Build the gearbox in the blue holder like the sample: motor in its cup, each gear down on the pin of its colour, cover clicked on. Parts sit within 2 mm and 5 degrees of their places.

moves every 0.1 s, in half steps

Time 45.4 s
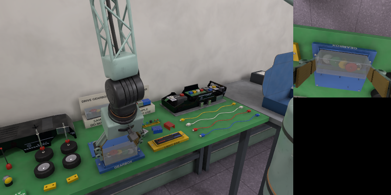C525 R469630406482591537410500457135e486435374

hold
hold
R500506500
R500510500
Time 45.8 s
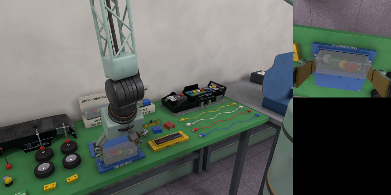C525 R469631406482591537410500457135e486436375

R499512501
R499514501
R497516503
hold
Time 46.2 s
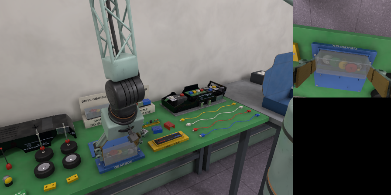C525 R469631406482591538410500457135e486436374

R499510501
R499504501
R500498500
R500494500
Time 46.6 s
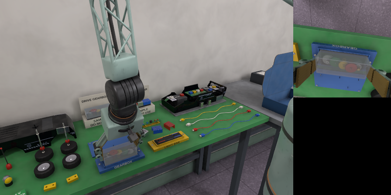C525 R469631406482591537410500457135e486436374

R500492500
R500494500
hold
R500498500
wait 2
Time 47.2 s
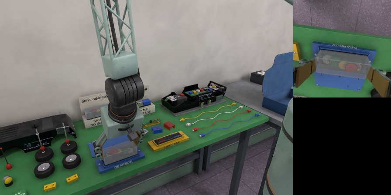C525 R469630406482591537410500457135e487435374

R500504500
R500510500
R500510500
hold
